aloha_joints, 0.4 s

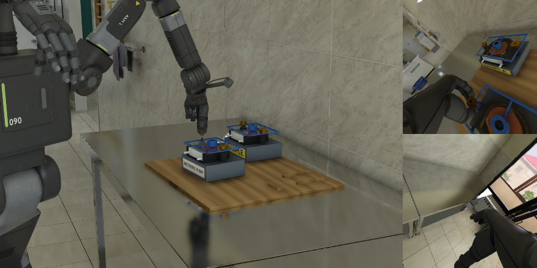R joints 113 42 -66 97 -99 105 -129, 461 -198 452, 0 0 -100, 100 0 0, 96, tips 15 -12 123, 21 106 124, 4 106 125, -13 107 122, -28 104 102. L joints -19 147 -54 120 98 -37 144, 128 617 139, 0 0 -100, 64 -77 0, 18, tips 15 -30 124, 24 -62 125, 6 -63 125, -10 -42 56, -22 -42 51. Torso joints 360. Camera 1436 -937 616, -63 74 -23, 77 64 -2
[-0.330, 2.558, -0.945, 2.100, 1.708, -0.641, 2.505, 0.18, 0.015, -0.030, 0.124, 0.024, -0.062, 0.125, 0.006, -0.063, 0.125, -0.010, -0.042, 0.056, -0.022, -0.042, 0.051, 1.968, 0.736, -1.150, 1.690, -1.732, 1.835, -2.249, 1.00, 0.015, -0.012, 0.123, 0.021, 0.106, 0.124, 0.004, 0.106, 0.125, -0.013, 0.107, 0.122, -0.028, 0.104, 0.102, 0.360]

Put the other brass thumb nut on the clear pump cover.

[-0.320, 2.552, -0.939, 2.103, 1.703, -0.655, 2.504, 0.03, 0.016, -0.042, 0.121, 0.023, -0.056, 0.123, 0.006, -0.058, 0.122, -0.011, -0.042, 0.056, -0.022, -0.042, 0.051, 1.969, 0.736, -1.150, 1.689, -1.731, 1.835, -2.250, 1.00, 0.015, -0.012, 0.123, 0.021, 0.106, 0.124, 0.004, 0.106, 0.125, -0.013, 0.107, 0.122, -0.028, 0.104, 0.102, 0.359]
